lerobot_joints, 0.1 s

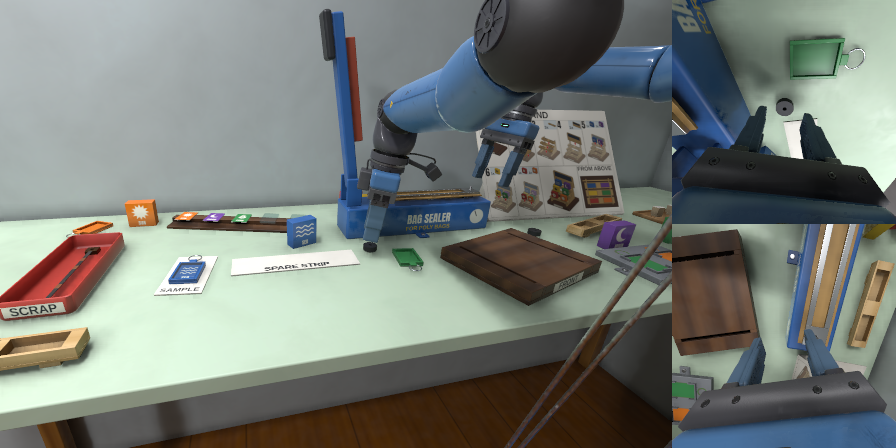R joints -12 14 79 13 -91 82, 517 -76 131, 0 22 -98, 94 33 8, 56. L joints -5 5 77 -9 -79 76, 467 217 47, 5 15 -99, -94 35 0, 48. Torso joints 845. Base. Camera -110 443 299, 90 -24 -37, -25 -97 3
{"right_j1.pos": -11.6, "right_j2.pos": 14.4, "right_j3.pos": 79.0, "right_j4.pos": 12.5, "right_j5.pos": -90.5, "right_j6.pos": 82.2, "right_grip.pos": 59, "left_j1.pos": -4.8, "left_j2.pos": 4.9, "left_j3.pos": 76.7, "left_j4.pos": -8.9, "left_j5.pos": -79.3, "left_j6.pos": 75.7, "left_grip.pos": 51, "t1.pos": 845.0, "forward.pos": 0.0, "left.pos": 0.0, "turn_left.pos": 0.0}

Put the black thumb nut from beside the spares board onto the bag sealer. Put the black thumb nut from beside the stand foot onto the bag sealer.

{"right_j1.pos": -8.5, "right_j2.pos": 10.4, "right_j3.pos": 80.9, "right_j4.pos": 6.6, "right_j5.pos": -90.5, "right_j6.pos": 69.5, "right_grip.pos": 55, "left_j1.pos": -4.8, "left_j2.pos": 4.9, "left_j3.pos": 76.7, "left_j4.pos": -8.9, "left_j5.pos": -79.3, "left_j6.pos": 75.7, "left_grip.pos": 51, "t1.pos": 845.0, "forward.pos": 0.0, "left.pos": 0.0, "turn_left.pos": 0.0}
